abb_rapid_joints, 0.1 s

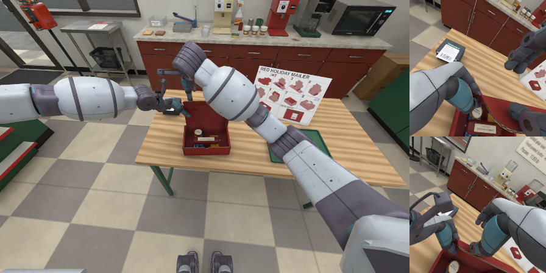R joints 67 14 -52 104 19 -100 54, 724 69 300, 9 0 -100, 100 0 9, 53, tips 21 22 153, 30 96 155, 6 96 154. L joints 98 50 -110 102 72 -27 104, 716 92 178, -8 -79 -61, -86 -26 45, 3, tips 15 -43 152, 28 -60 150, 7 -74 154. Torso joints 543. Base. Head 0 52. Camera 134 0 715, 62 0 -79, 0 -100 0
T_ROB_R: MoveAbsJ [66.9,14.4,-51.8,104.1,18.7,-99.8,54.2], vmax, fine, tool0;
T_ROB_R: g_MoveTo 53.4;
T_ROB_R: Set_thumb [21.3,22.0,152.8];
T_ROB_R: Set_index [29.7,95.8,154.8];
T_ROB_R: Set_middle [6.1,95.9,154.3];
T_ROB_L: MoveAbsJ [98.3,50.3,-109.7,102.0,71.7,-27.4,103.9], vmax, fine, tool0;
T_ROB_L: g_MoveTo 3.2;
T_ROB_L: Set_thumb [15.2,-43.5,152.4];
T_ROB_L: Set_index [27.8,-59.9,150.1];
T_ROB_L: Set_middle [7.0,-74.2,154.3];
Set_torso [542.8];
Set_base [0.0,0.0,0.0];
Set_head [0.1,52.0];

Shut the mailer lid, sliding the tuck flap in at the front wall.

T_ROB_R: MoveAbsJ [67.1,14.3,-51.9,103.9,18.5,-99.6,54.2], vmax, fine, tool0;
T_ROB_R: g_MoveTo 62.0;
T_ROB_R: Set_thumb [21.3,13.0,153.8];
T_ROB_R: Set_index [29.7,96.0,154.9];
T_ROB_R: Set_middle [6.2,96.0,154.3];
T_ROB_L: MoveAbsJ [98.2,49.8,-109.9,101.2,72.8,-27.6,103.5], vmax, fine, tool0;
T_ROB_L: g_MoveTo 0.0;
T_ROB_L: Set_thumb [25.1,-78.6,137.9];
T_ROB_L: Set_index [28.6,-49.7,145.0];
T_ROB_L: Set_middle [6.6,-61.4,149.5];
Set_torso [541.8];
Set_base [0.0,0.1,0.0];
